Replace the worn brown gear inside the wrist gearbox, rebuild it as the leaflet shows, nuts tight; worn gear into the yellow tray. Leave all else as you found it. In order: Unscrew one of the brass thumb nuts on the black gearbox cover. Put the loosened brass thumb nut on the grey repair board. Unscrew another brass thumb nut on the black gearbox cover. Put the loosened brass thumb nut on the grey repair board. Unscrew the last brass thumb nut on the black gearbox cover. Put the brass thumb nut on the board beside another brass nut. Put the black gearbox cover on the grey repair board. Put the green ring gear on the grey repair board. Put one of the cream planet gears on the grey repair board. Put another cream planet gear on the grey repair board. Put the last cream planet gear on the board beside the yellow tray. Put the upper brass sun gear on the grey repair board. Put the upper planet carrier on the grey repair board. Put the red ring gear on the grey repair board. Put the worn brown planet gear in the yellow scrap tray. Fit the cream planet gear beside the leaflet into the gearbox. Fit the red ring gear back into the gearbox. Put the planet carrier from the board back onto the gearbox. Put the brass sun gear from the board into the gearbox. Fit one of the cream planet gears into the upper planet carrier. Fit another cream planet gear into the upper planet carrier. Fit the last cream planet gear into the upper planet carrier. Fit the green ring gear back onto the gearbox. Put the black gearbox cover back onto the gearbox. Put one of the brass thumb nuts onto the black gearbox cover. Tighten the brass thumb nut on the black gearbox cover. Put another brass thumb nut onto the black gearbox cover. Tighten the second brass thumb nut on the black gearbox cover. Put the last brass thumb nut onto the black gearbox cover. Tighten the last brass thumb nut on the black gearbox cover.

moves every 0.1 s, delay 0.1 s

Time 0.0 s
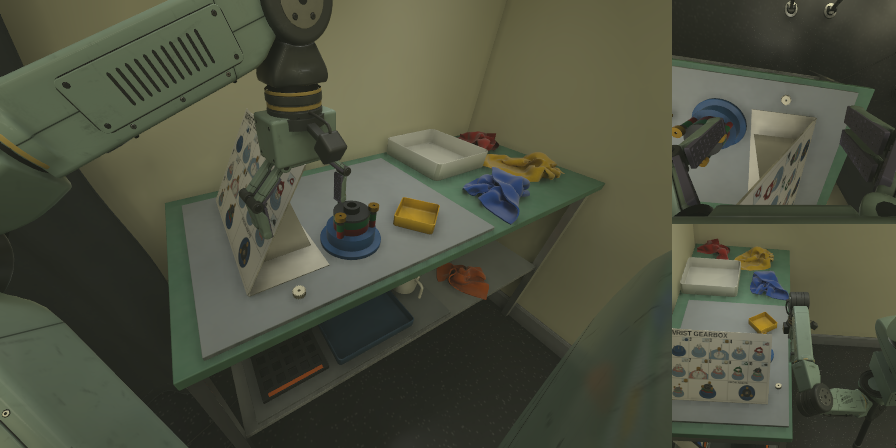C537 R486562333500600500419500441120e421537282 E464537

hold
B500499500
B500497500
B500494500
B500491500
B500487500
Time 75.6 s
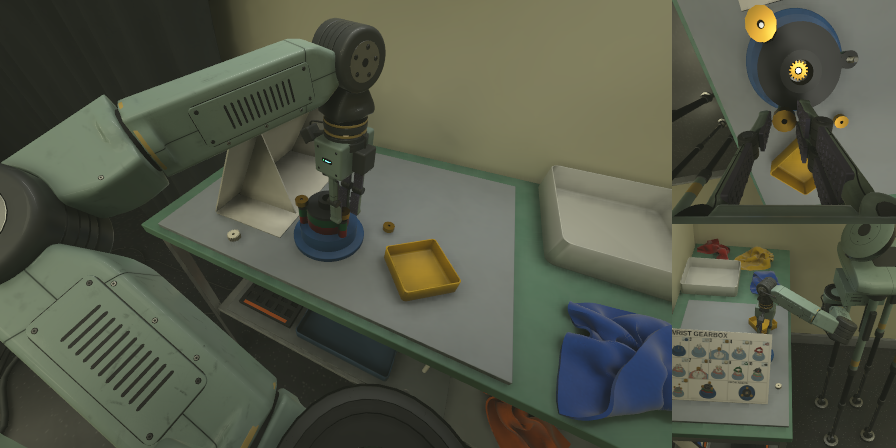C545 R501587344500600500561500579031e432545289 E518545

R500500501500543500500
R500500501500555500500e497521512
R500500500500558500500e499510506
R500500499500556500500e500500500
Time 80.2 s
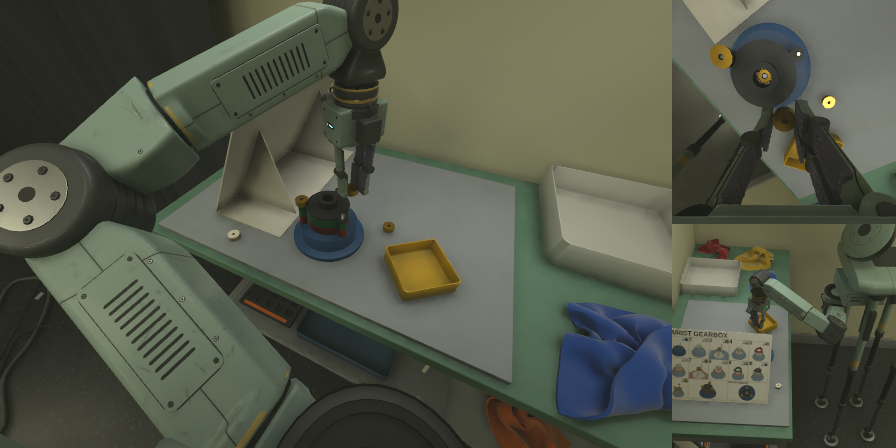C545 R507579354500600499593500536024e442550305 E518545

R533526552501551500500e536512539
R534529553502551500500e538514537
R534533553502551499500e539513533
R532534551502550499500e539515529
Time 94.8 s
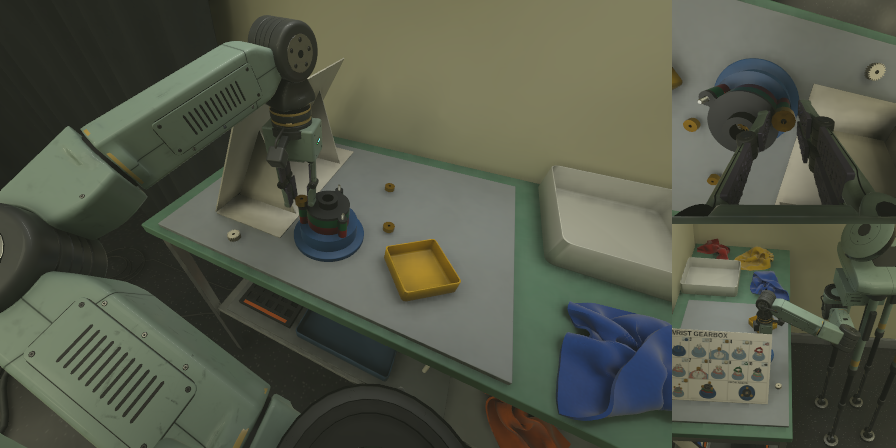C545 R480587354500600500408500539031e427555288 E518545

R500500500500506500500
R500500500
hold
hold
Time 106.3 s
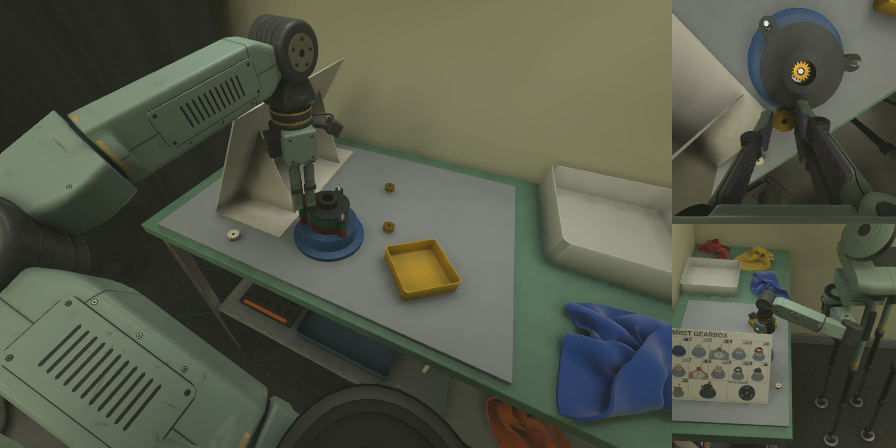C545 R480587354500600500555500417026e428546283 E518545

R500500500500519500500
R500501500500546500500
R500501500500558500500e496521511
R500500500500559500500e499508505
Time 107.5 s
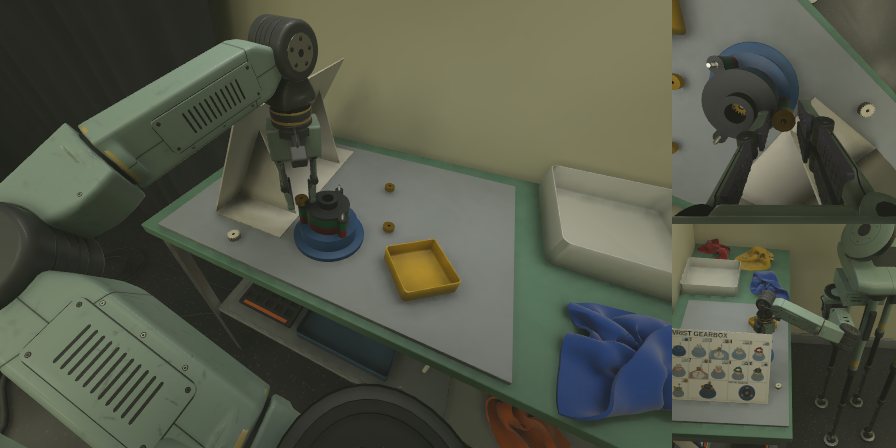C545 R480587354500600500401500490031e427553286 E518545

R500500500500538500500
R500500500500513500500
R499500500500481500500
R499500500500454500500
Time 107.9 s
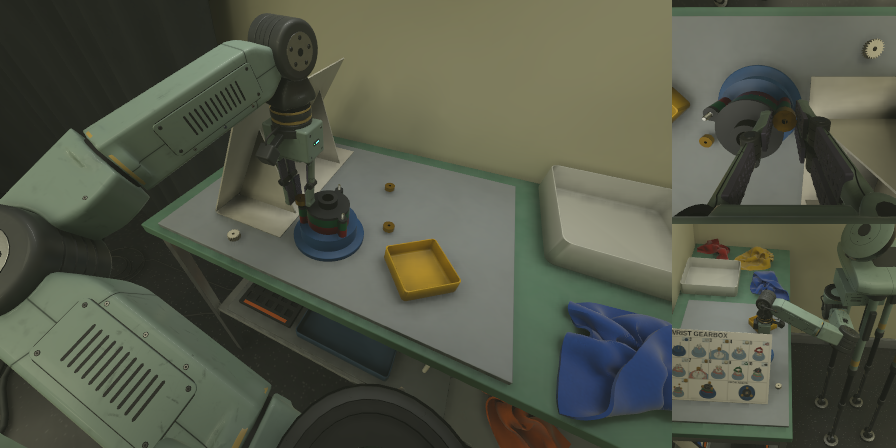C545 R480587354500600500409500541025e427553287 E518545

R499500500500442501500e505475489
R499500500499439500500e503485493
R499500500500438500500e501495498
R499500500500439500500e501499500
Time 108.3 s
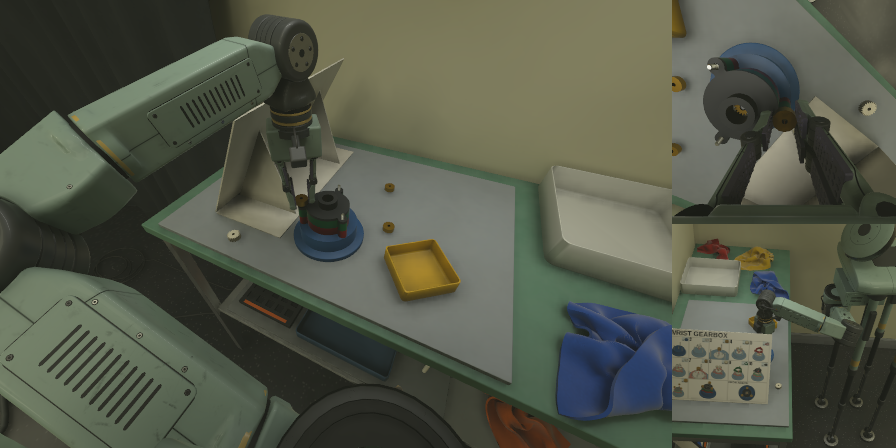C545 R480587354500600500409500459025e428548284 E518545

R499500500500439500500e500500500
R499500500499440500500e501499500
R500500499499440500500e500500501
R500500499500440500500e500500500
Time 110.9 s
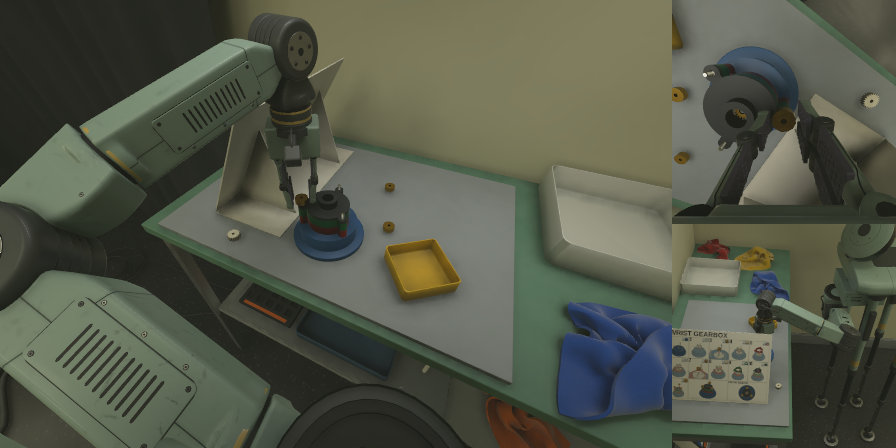C545 R480587354500600500400500501031e427553287 E518545

R500500500500538500500
R500501500500513500500
R499500500500481500500e501490494
R499500500500454500500
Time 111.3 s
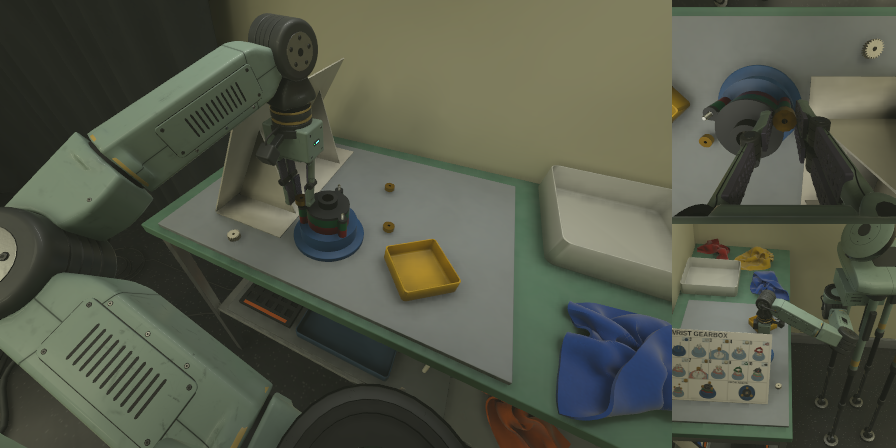C545 R480587354500600500406500534025e427554287 E518545

R499500500500441501500
R499500500500438501500e503484493
R499500500500440500500e502490495
R499500500500440500500e500498499
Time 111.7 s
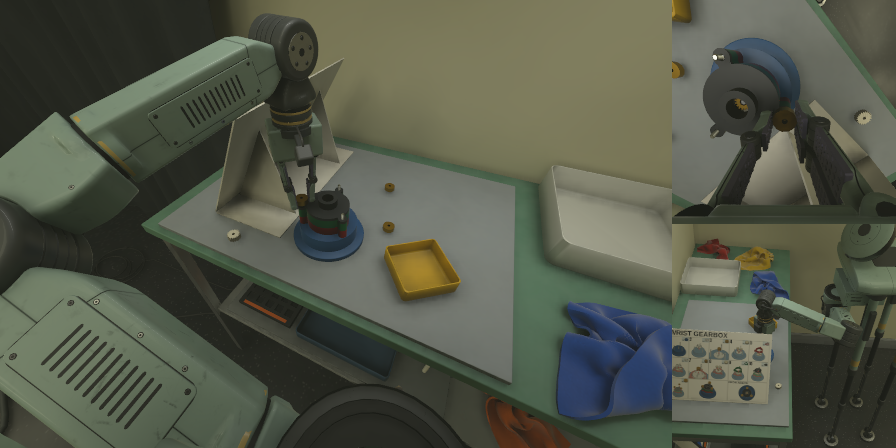C545 R480587354500600500414500449025e428548284 E518545

R499500499500440500500e501498499
R500500499500439500500e500500500
R500500499499440500500e500502502
R500500499499440500500e500500500
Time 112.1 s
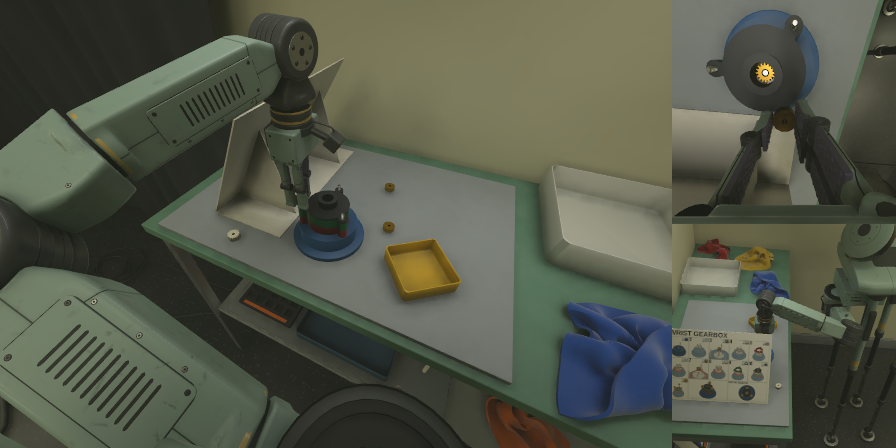C545 R480587354500600500487500401025e428548284 E518545

R500500499500441500500e500501500
R500500499500443500510e500498499
R500500499500462500506e500499500
R500500500500485500500
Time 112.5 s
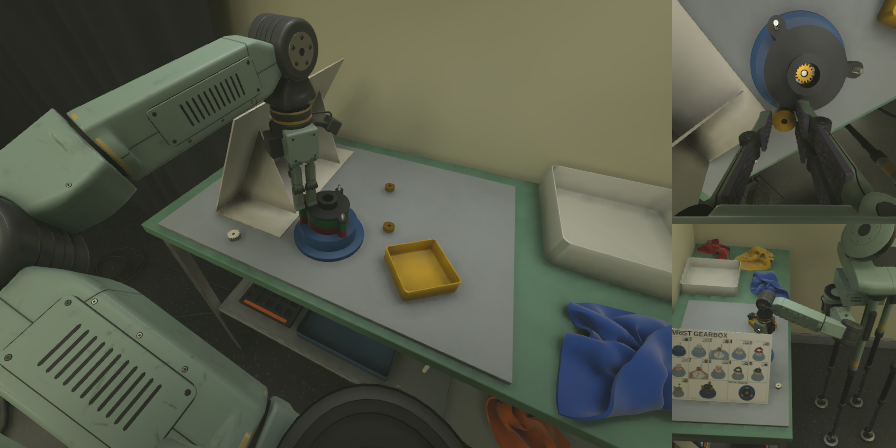C545 R480587354500600500559500419031e428547284 E518545

R500500500500519500500
R500500500500546500500
R500500500500559500500e497516508
R500501500500559500500e500503502
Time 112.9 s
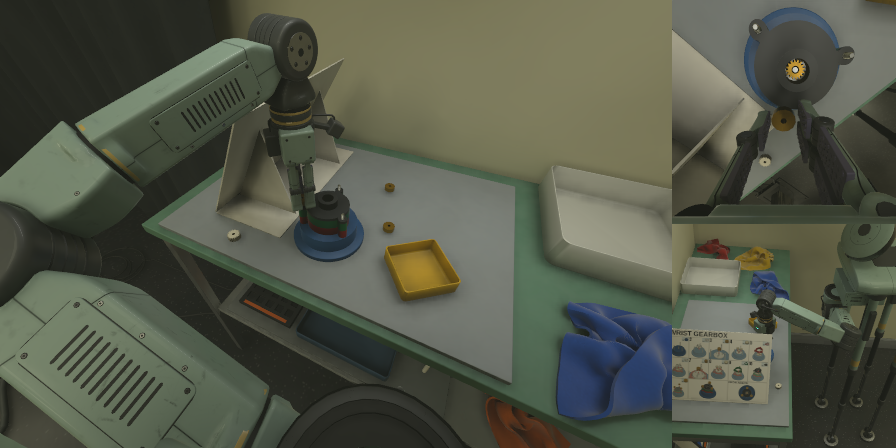C545 R480587354500600500510500401031e427553286 E518545

R501500500500560500500e501498500
R500500500500560500500e501499501
R500500500500560500500e501497500
R500500500500560500500e500502502
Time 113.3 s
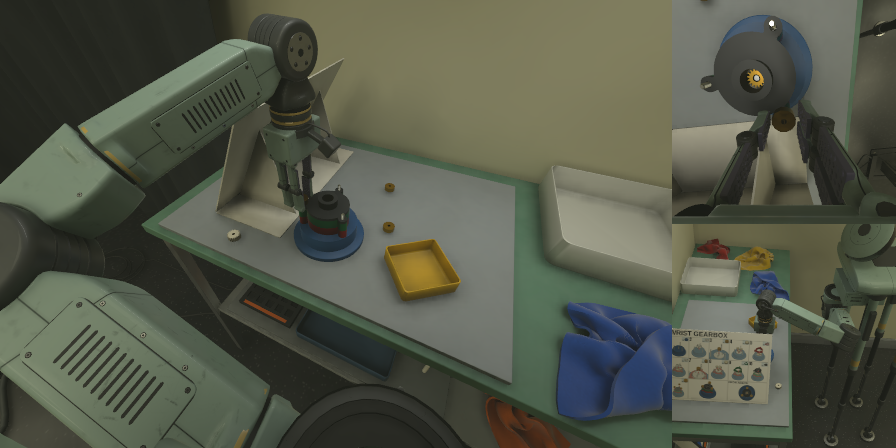C545 R480587354500600500429500430031e427552286 E518545

R500500500500560500500e500501501
R500500500500560500500e500503502
R500500500500561500500e500504503
R500500500500556500490e500503502
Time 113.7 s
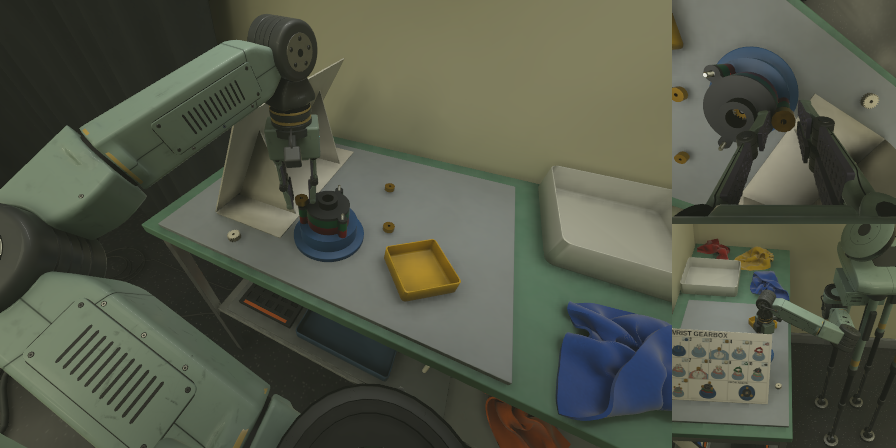C545 R480587354500600500401500513031e427554287 E518545

R500500500500538500500
R500500500500518500500
R499500500500506501500
hold
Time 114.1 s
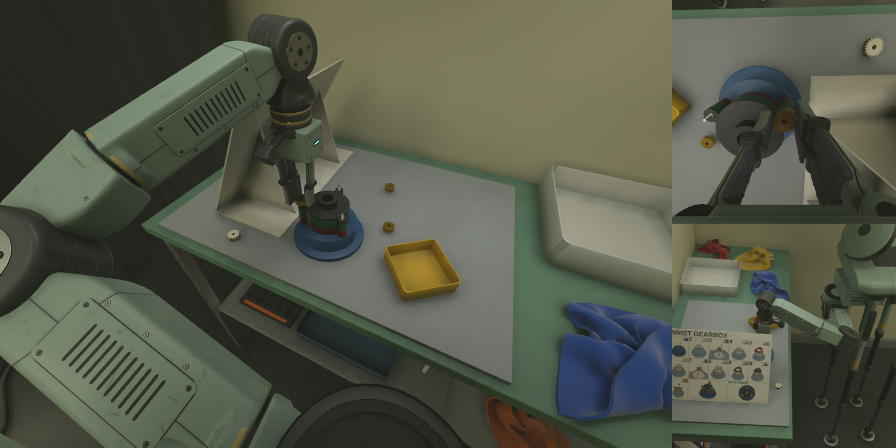C545 R480587354500600500412500547025e427555288 E518545

hold
R499500500500474500500e501489494
R500500500500450500500
R499500500500439500500
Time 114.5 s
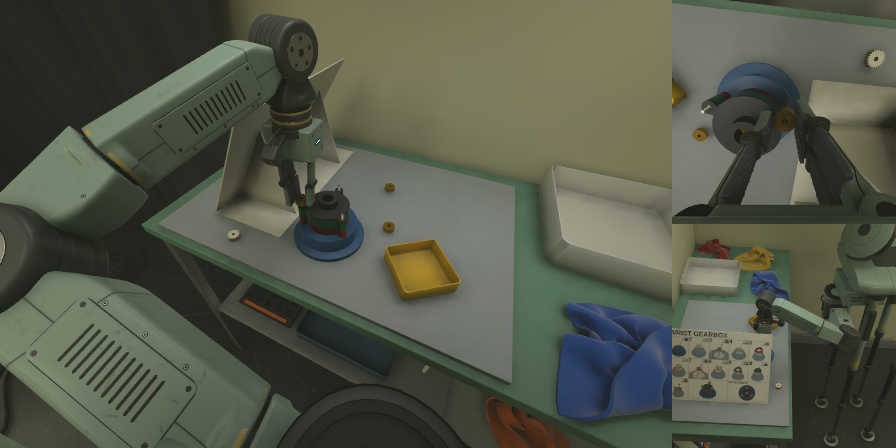C545 R480587354500600500401500513025e427551286 E518545

R499500500500440500500e503488494
R499500500500439500500e501497498
R499500500500440500500e501499500
R499500500500440500500e500501501
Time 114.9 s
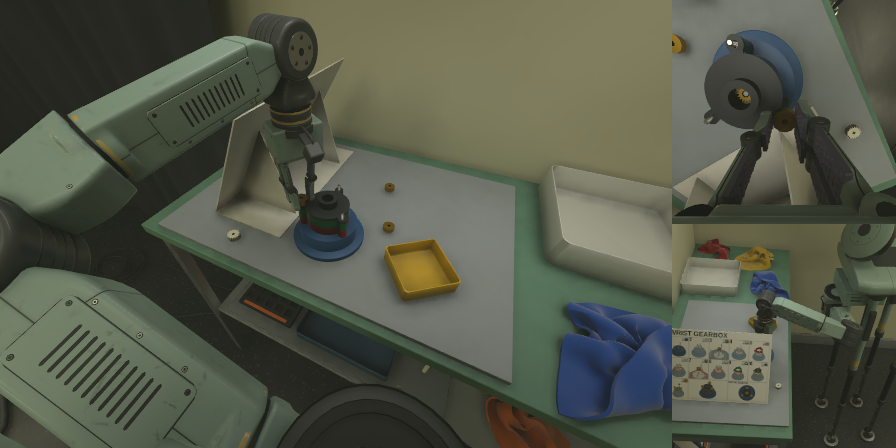C545 R480587354500600500421500439025e428548284 E518545

R499500500500441500500e501497499
R500500499500439500500e500500500
R500500499500440500500e500500500
R500500499499439500500e500500500
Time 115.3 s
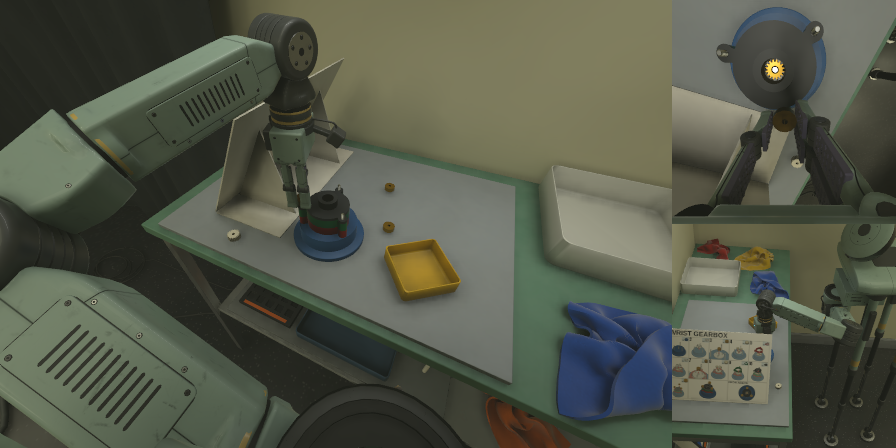C545 R480587354500600500508500400025e428548284 E518545

R500500499500443500510e500500500
R500500499500461500506
R500500499500486500500
R500500500499519500500
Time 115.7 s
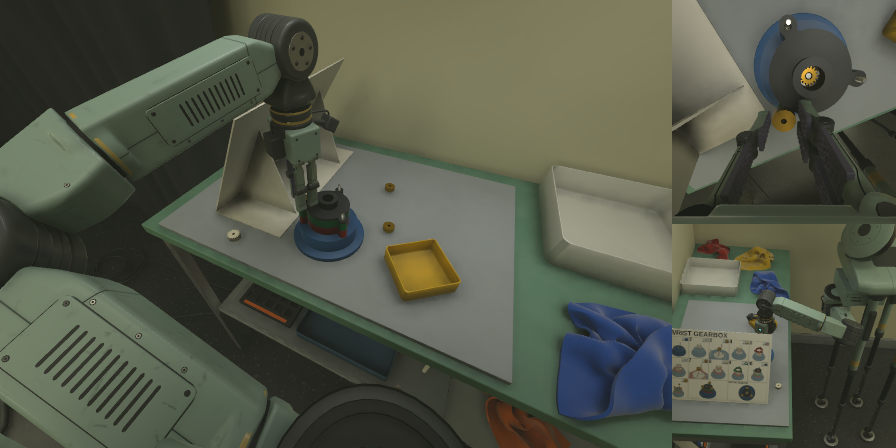C545 R480587354500600500561500420031e428547283 E518545

R500500501499546500500
R500501501500558500500e497517509
R500500500500560500500e498508503
R501500499500560500500e500499499
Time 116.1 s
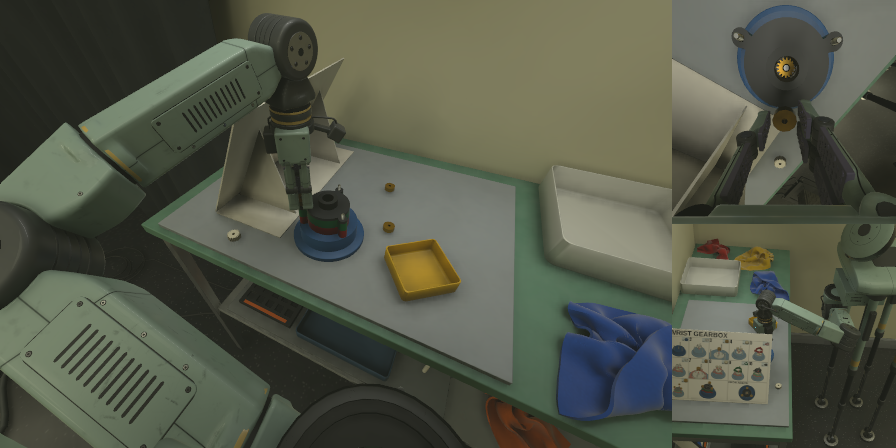C545 R480587354500600500498500400031e427552286 E518545

R500500500500556500485e500500500
R500500500500539500500
hold
R500500500500486500500
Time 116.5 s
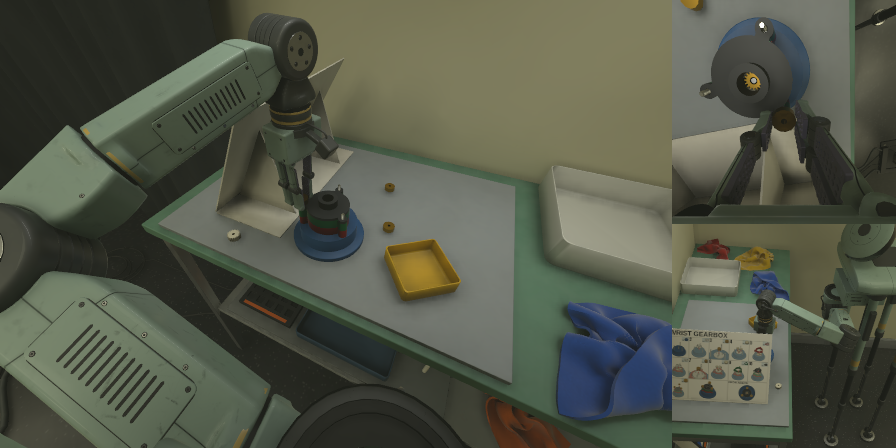C545 R480587354500600500436500423025e427553287 E518545

R500500500500464500500
R500500500500455500500
R500500500500453500500
R500500500500453500500e501494497
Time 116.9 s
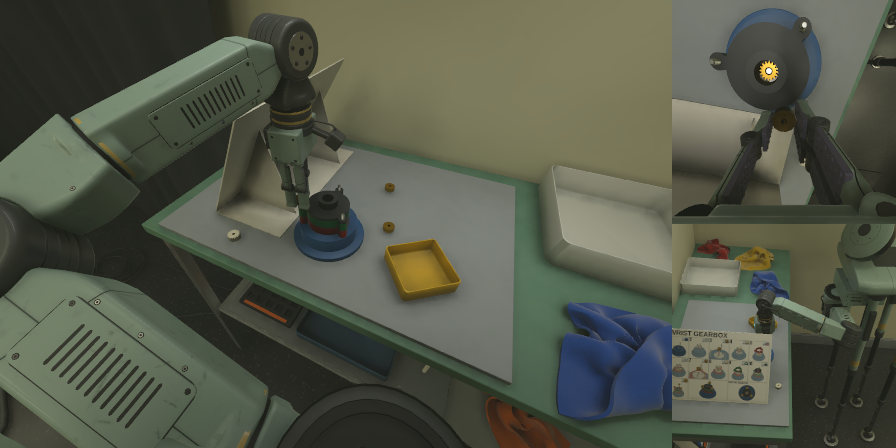C545 R480587354500600500492500400024e428547284 E518545

R500500500500454500500e500499499
R500500500500453500500e500503502
R500500500500456500500
R500499500500473500500
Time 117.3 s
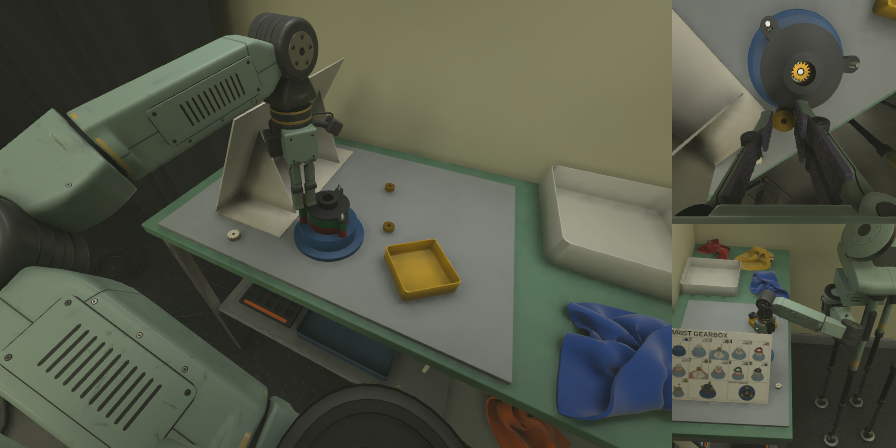C545 R480587354500600500556500417024e428547284 E518545

R500498500
hold
hold
hold
R500496500e499504503
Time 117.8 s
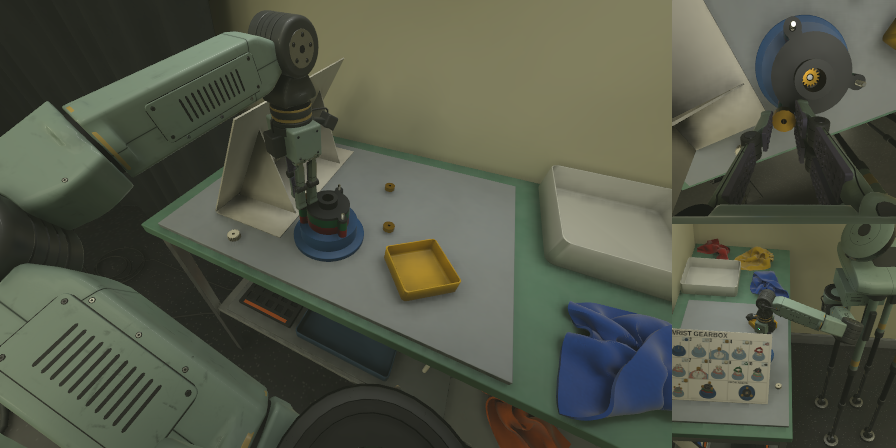C545 R480586354500600500563500422024e429545283 E518545

R500492500e499506505
R500491500e500502503
R501491501
R510492507
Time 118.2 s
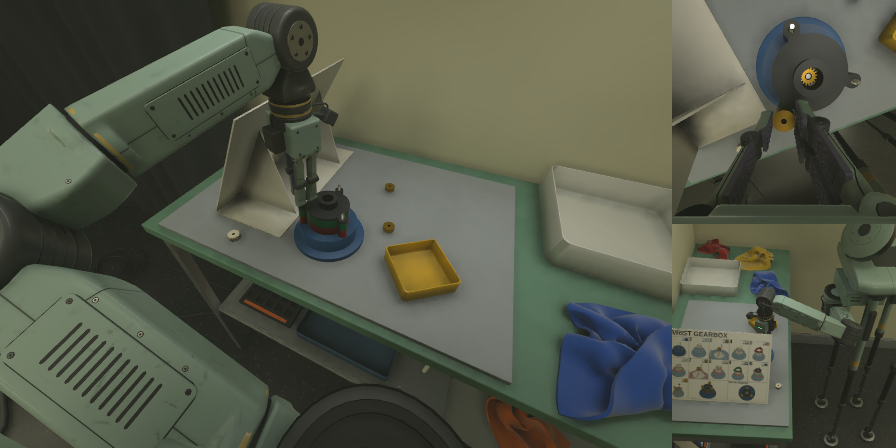C545 R480583354500600500563500422024e429547285 E518545

R522494515e513500524
R536498525e522501537
R545502532
R551505535
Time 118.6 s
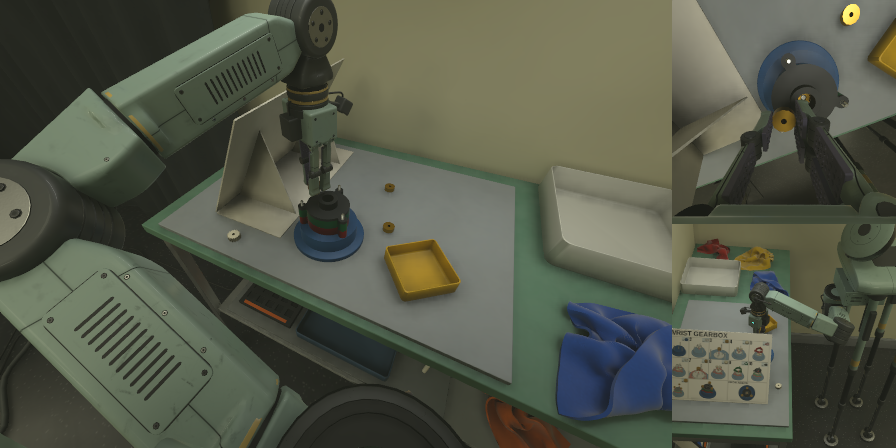C545 R489581361500600499563500422024e434546294 E518545

R551509535
R549515535
R550520536
R550523535
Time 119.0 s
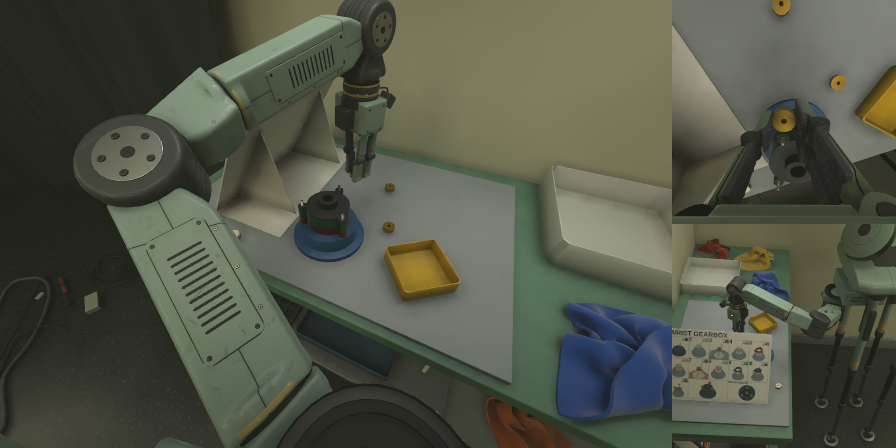C545 R511585376499600499563499422024e451546312 E518545

R551525536
R550526535
R548527533
R541528529
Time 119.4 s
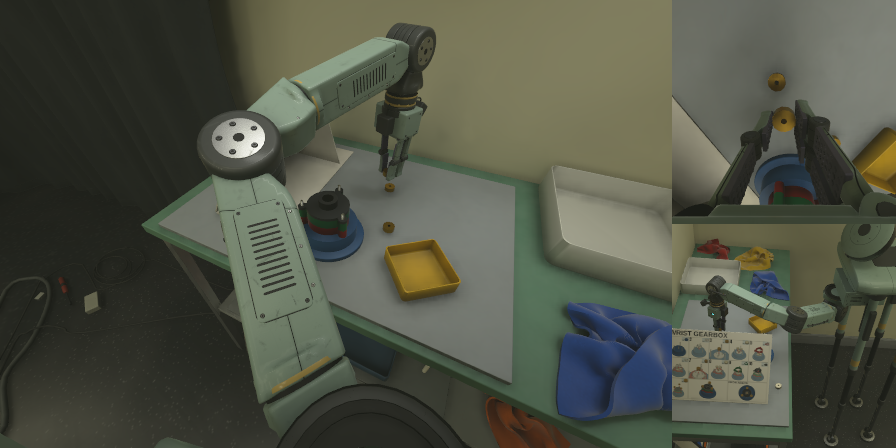C545 R535597393499600499563499422024e478554330 E518545

R531526523
R522523516e524510508
R514519510e514506504
R506514505
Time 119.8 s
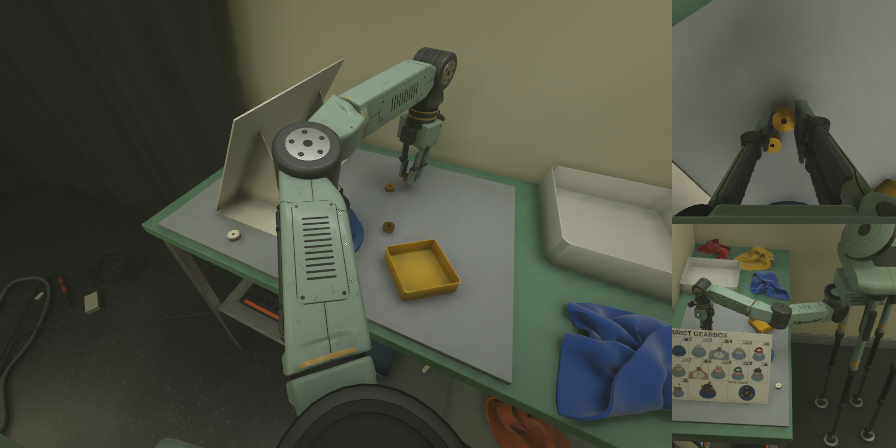C545 R547608401499600499563500422024e490558334 E518545

R501508501
R499504500
hold
hold
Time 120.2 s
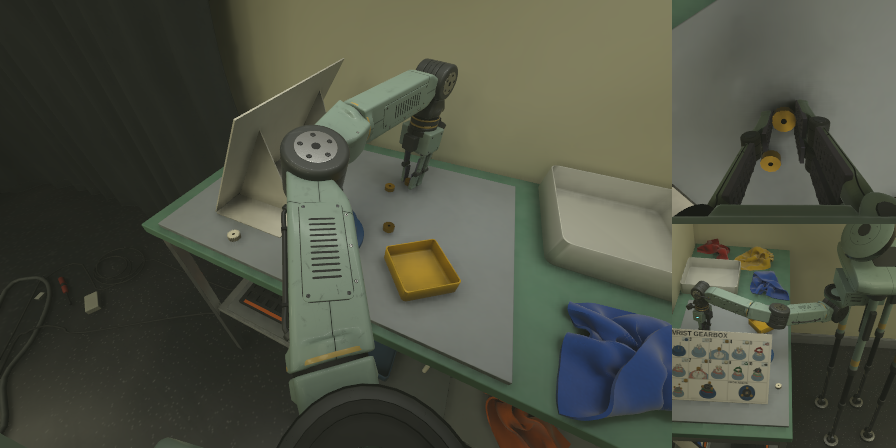C545 R548611402500600500563500422024e489559334 E518545

R499501500500499500512
hold
hold
R501500500
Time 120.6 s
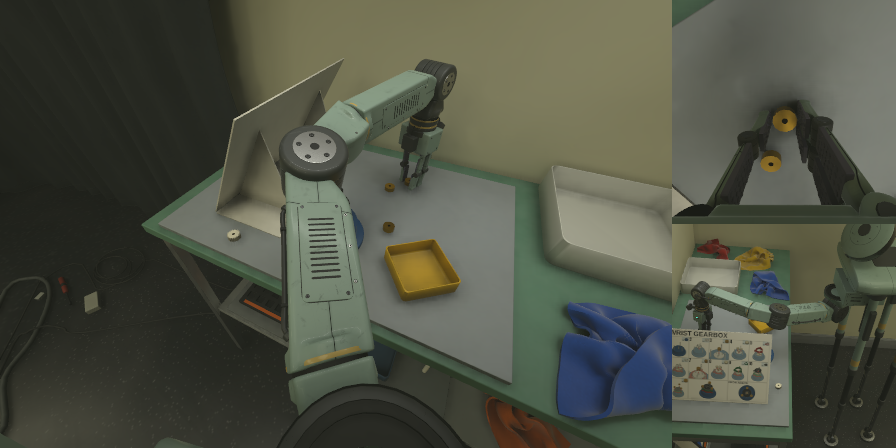C545 R548611402500600500563500423032e489559334 E518545

R501495500
R500486500
R495477495
R485472487
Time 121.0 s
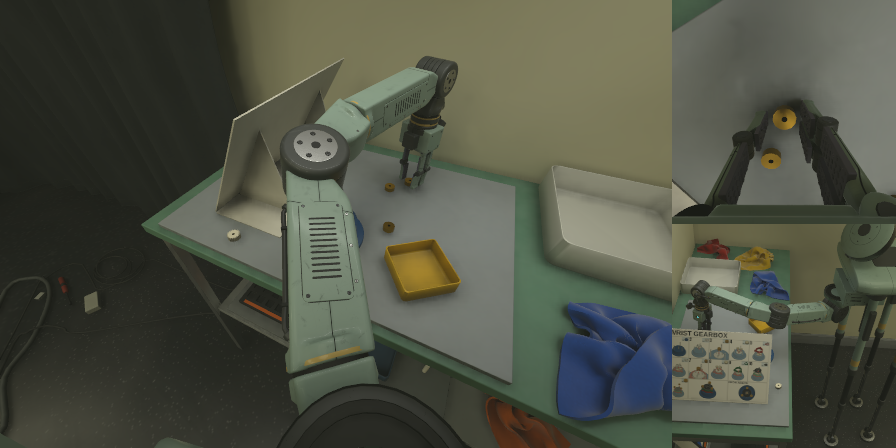C545 R548607402500600500563500422036e489557333 E518545

R472472477500500500515
R460472467
R453473461
R451473459
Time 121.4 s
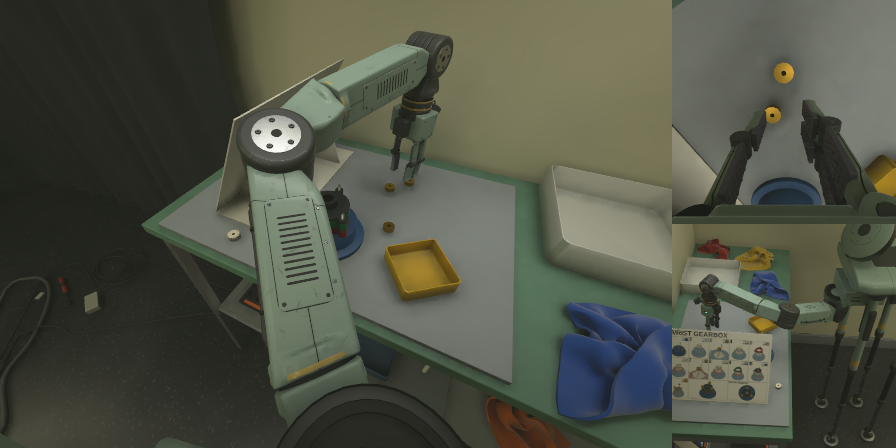C545 R535595390500600501563501422048e469548324 E518545

R452476459
R452480459
R451483459
R453488460
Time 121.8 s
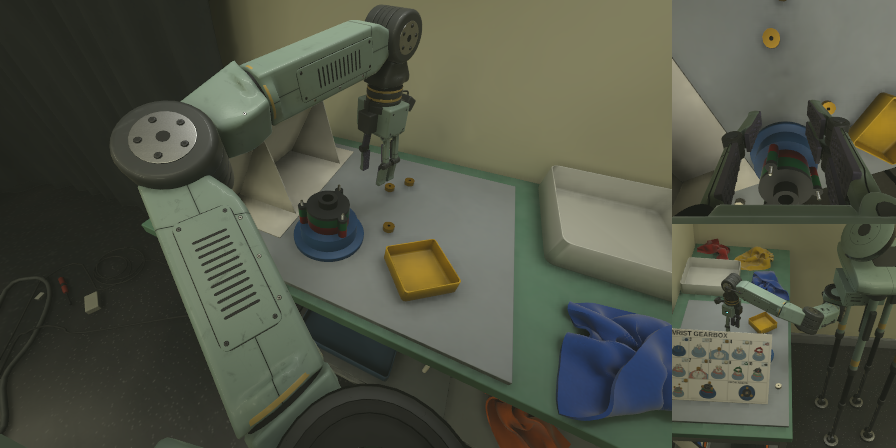C545 R514585373500600501563501422051e448543308 E518545

R458493464
R463497469
R474501478498501500500
R483503486
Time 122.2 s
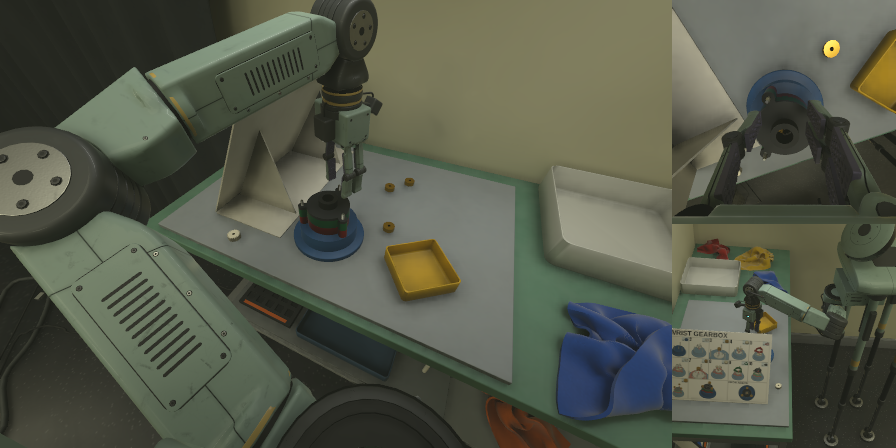C545 R497582358500600501563501422051e436543293 E518545

R491503493
R496501497
hold
hold
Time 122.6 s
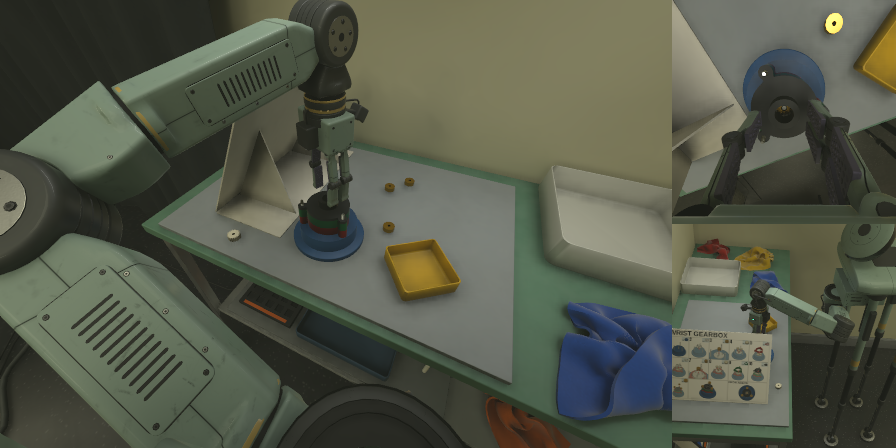C545 R493583355500600500563500422052e434544291 E518545

hold
R500506500
R500512500
R500513500
R500511500
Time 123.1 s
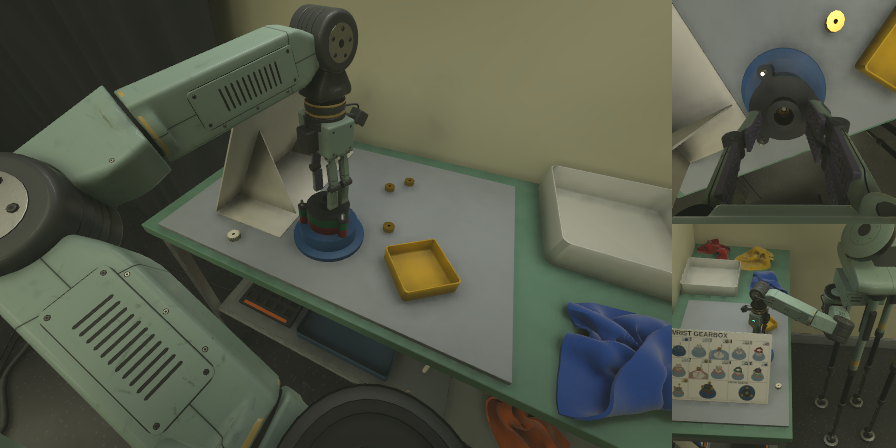C545 R493586355500600500563500422051e433546291 E518545

R500506500
hold
hold
R500500500500500500479
hold
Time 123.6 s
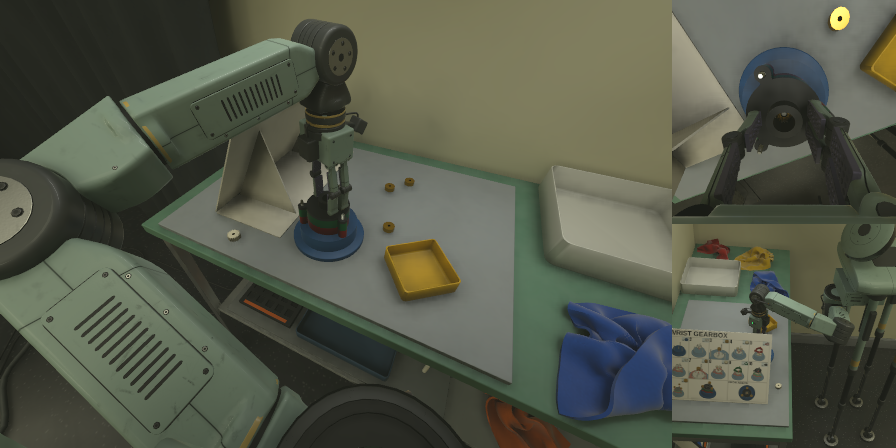C545 R493588355500600500563500422052e433546291 E518545

hold
hold
hold
hold
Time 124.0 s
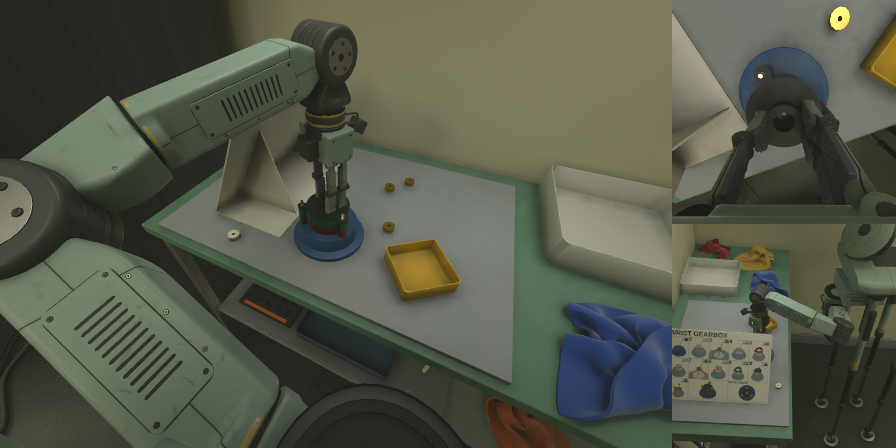C545 R493589355500600500563500422037e433546291 E518545

R500500500500500500492
hold
hold
hold
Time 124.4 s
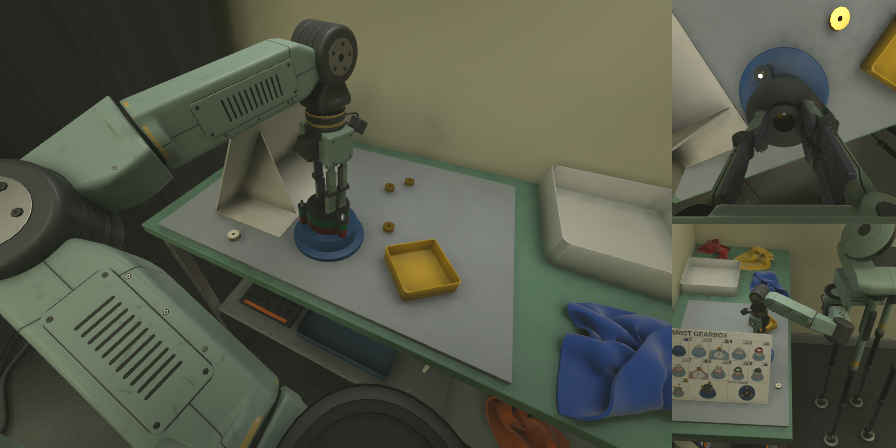C545 R493589355500600500563500422037e433546291 E518545

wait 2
R500493500
R500486500
R500481500e503498503
R502479500e504500506
